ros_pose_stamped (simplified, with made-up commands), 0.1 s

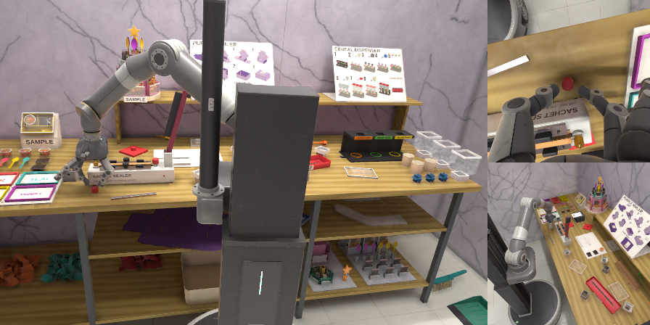R 346 601 49, 0 5 -100, 9 99 5, 34, tips 0 -30 176, 30 125 157, 0 28 178, -30 125 157. Base. Camera -1008 149 739, 91 -8 -40, -6 -100 7
pose: {position: {x: 0.3458, y: 0.6010, z: 0.0491}, orientation: {x: 0.043, y: 0.999, z: 0.025, w: 0.000}}
gripper: {position: 0.0340}
thumb: {thumb_x: 0.0000, thumb_y: -0.0297, thumb_z: 0.1756}
index: {index_x: 0.0303, index_y: 0.1249, index_z: 0.1566}
middle: {middle_x: 0.0000, middle_y: 0.0277, middle_z: 0.1777}
ring: {ring_x: -0.0303, ring_y: 0.1248, ring_z: 0.1569}
base: {forward: 0.0000, left: 0.0000, turn_left: 0.000}

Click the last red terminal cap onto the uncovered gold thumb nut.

pose: {position: {x: 0.3457, y: 0.6000, z: 0.0364}, orientation: {x: 0.043, y: 0.999, z: 0.025, w: 0.000}}
gripper: {position: 0.0341}
thumb: {thumb_x: 0.0000, thumb_y: -0.0293, thumb_z: 0.1755}
index: {index_x: 0.0303, index_y: 0.1250, index_z: 0.1565}
middle: {middle_x: 0.0000, middle_y: 0.0277, middle_z: 0.1776}
ring: {ring_x: -0.0303, ring_y: 0.1242, ring_z: 0.1568}
